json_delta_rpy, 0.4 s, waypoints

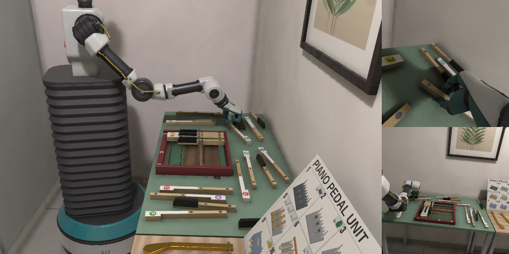R 644 -300 19, 4 0 -100, 99 14 4, 7, tips 15 36 124, 23 58 125, 6 58 125, -10 40 62, -21 40 56. Base. Camera 176 -1667 665, 18 89 -42, 98 -19 2

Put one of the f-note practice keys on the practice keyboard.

{"arm": {"position": {"x": -0.2, "y": 0.0, "z": 49.2}, "rotation": {"roll": 0.3, "pitch": 0.3, "yaw": -0.7}, "grip": 0.00, "thumb": {"thumb_x": 1.2, "thumb_y": 14.0, "thumb_z": -5.0}, "index": {"index_x": -1.3, "index_y": -7.5, "index_z": -2.7}, "middle": {"middle_x": -0.4, "middle_y": -6.3, "middle_z": -3.1}, "ring": {"ring_x": 0.0, "ring_y": 0.0, "ring_z": -3.5}, "little": {"little_x": -0.2, "little_y": 0.6, "little_z": -2.9}}, "base": {"forward": 0.1, "left": -0.2, "turn_left": 0.0}}
